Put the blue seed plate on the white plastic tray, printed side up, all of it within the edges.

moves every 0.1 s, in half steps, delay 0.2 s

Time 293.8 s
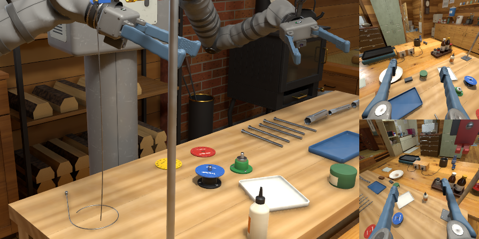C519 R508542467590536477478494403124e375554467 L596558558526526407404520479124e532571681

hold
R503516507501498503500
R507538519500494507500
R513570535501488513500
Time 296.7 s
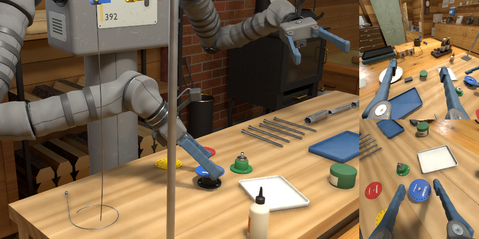C519 R523618508567573514521500402082e399581480 L596558558526526407404520479124e532571681

R502502501
R500500500500500500482
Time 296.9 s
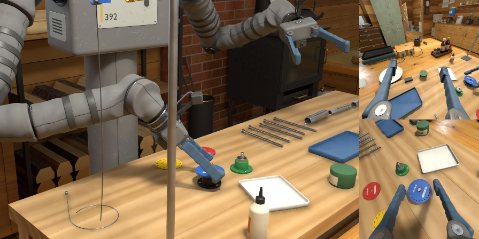C519 R524619508567572514521500402082e399582481 L596558558526526407404520479124e532571681

hold
hold
hold
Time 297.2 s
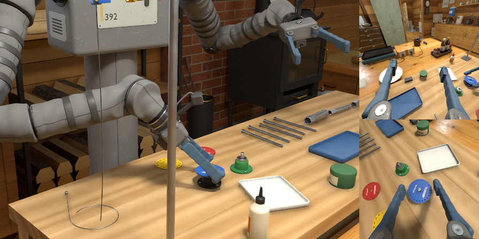C519 R524619508567572514521500402082e399582481 L596558558526526407404520479124e532571681

hold
hold
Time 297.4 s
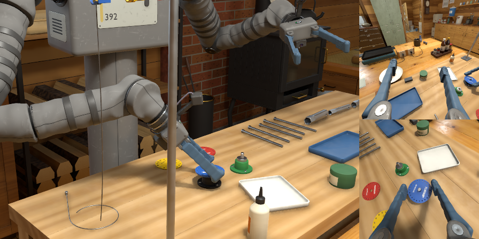C519 R524619508567573514521500402068e399582481 L596558558526526407404520479124e532571681

R500500500500500500494
hold
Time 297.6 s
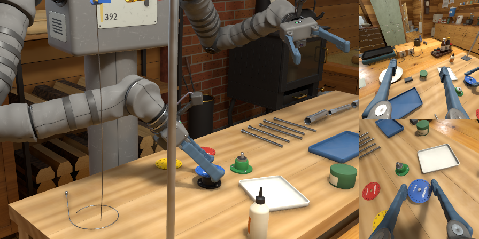C519 R524619508567573514521500402068e399582481 L596558558526526407404520479124e532571681

hold
R500490500
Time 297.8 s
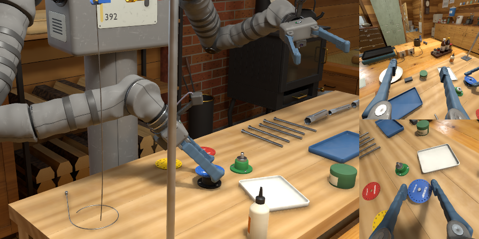C519 R524619508567572514521500402068e399582481 L596558558526526407404520479124e532571681

R500480500
R500468500
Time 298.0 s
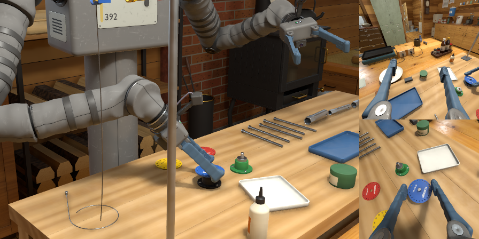C519 R524618508567572514521500402068e399581480 L596558558526526407404520479124e532571681

R503460499e509492489
R516462494501502498500
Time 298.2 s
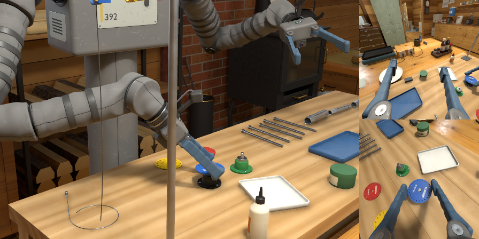C519 R524616508567572514521500402068e399581479 L596558558526526407404520479124e532571681

R535468487500504496500
R565480473501510491500
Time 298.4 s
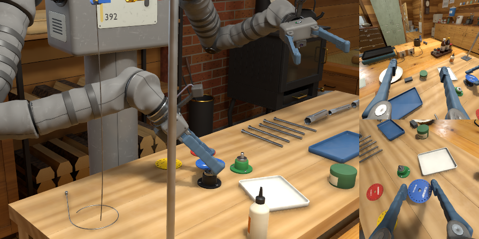C519 R524612508568572514521500402068e400580479 L596558558526526407404520479124e532571681

R588488464501518487500
R604500457502522482500e563534536
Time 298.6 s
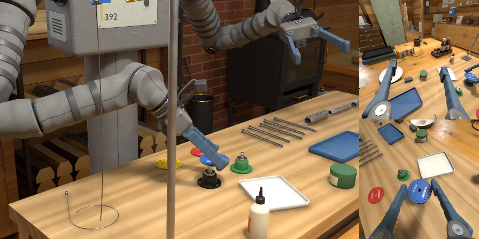C519 R529610506569571513519500402068e404580478 L596558558526526407404520479124e532571681

R606508457501524479500
R606520457500526478500
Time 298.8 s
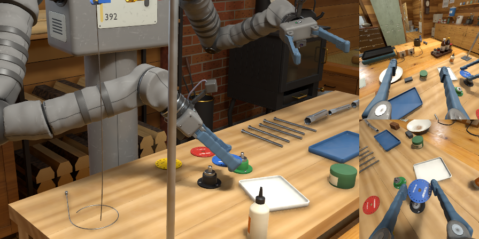C519 R538610503573568510513500401068e410582480 L596558558526526407404520479124e532571681

R601528458499526480500
R581536467499522483500
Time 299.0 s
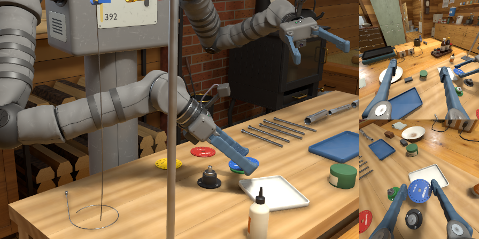C519 R547611499577563505506500400068e415586484 L596558558526526407404520479124e532571681

R558536476500518486500
R530526486
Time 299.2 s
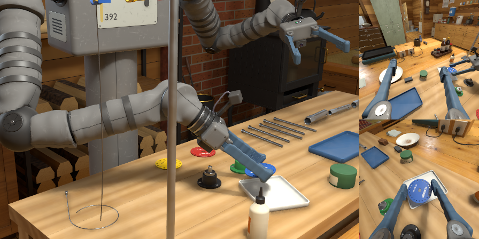C519 R555614496581559499499500400068e420588488 L596558558526526407404520479124e532571681

R513514494
hold
